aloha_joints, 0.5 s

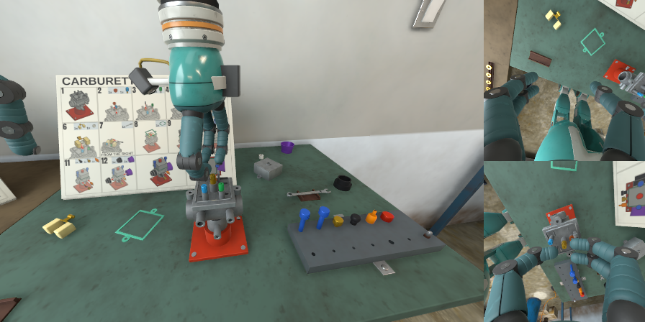R joints 94 34 -76 100 -91 86 -80, 408 4 156, 1 0 -100, 96 -27 1, 16, tips 0 -17 130, 12 16 130, -12 16 131. L joints 89 79 -71 125 -81 85 -4, 370 235 219, 1 0 -100, 34 -94 0, 80, tips 0 49 146, 12 -48 146, -12 -48 146. Torso joints 480. Base. Head -9 29. Camera 198 -13 281, 87 -13 -48, -15 -99 0
[1.560, 1.384, -1.242, 2.183, -1.406, 1.492, -0.075, 0.63, 0.000, 0.049, 0.146, 0.012, -0.048, 0.146, -0.012, -0.048, 0.146, 1.645, 0.591, -1.332, 1.740, -1.587, 1.501, -1.388, 0.13, 0.000, -0.017, 0.130, 0.012, 0.016, 0.130, -0.012, 0.016, 0.131, 0.480, 0.000, 0.000, 0.000, -0.150, 0.500]

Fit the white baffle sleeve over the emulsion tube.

[1.560, 1.384, -1.242, 2.183, -1.406, 1.492, -0.075, 0.64, 0.000, 0.049, 0.146, 0.012, -0.048, 0.146, -0.012, -0.048, 0.146, 1.585, 0.939, -1.271, 2.010, -1.529, 1.520, -0.737, 0.13, 0.000, -0.018, 0.129, 0.012, 0.015, 0.130, -0.012, 0.016, 0.131, 0.480, 0.000, 0.000, 0.000, -0.147, 0.499]
